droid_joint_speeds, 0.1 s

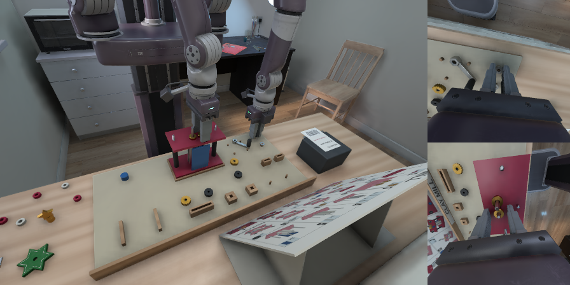R joints -29 33 36 87 0 24 -65, 402 1 145, 0 0 -100, -100 -7 0, 37. L joints 12 49 37 98 -1 -3 -12, 353 254 29, 0 0 -100, 2 100 0, 16. Torso joints 871. Base. Camera 815 -184 497, -67 37 -65, 44 90 5

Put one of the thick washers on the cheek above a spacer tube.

[0.00, -0.15, -0.04, 0.09, 0.00, 0.11, 0.00, 0.61, -0.03, -0.20, -0.02, 0.15, -0.01, 0.07, 0.04, 1.00, 0.000, 0.000, 0.000, 0.00]
